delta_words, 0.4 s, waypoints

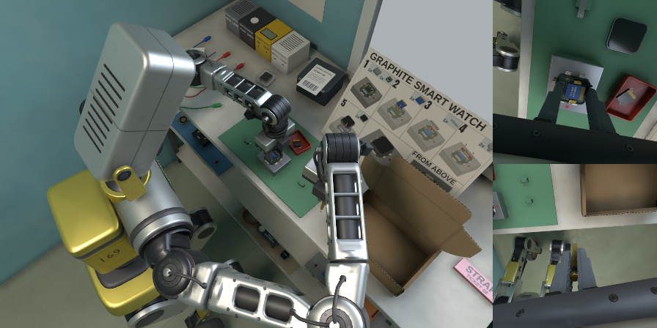R 139 787 362, 1 100 1, 76 0 -65, 8. L 35 966 597, 0 100 0, 75 0 66, 33. Base. Camera 1017, -4 86 50, 100 5 0

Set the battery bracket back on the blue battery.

R right 0 close 8 L left 3 up 10 away 3 close 1 B500500500
